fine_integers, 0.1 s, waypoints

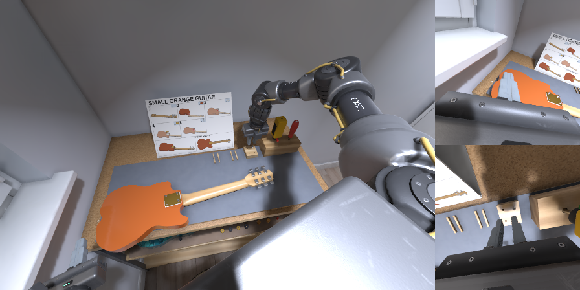R 550 -477 102, 8 -3 -100, -32 -95 0, 18. L 393 225 221, 97 -3 -26, -3 -100 0, 0. Base. Camera 118 -39 749, 58 -32 -75, -49 -87 0
55018,-47744,10170,30839,-5104,1331,1842,39260,22542,22137,24818,-354,19023,0,0,0,0

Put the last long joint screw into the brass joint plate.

54957,-49548,9454,30908,-4610,1413,1842,39225,22613,22154,24916,-338,18909,0,5,-3,-3
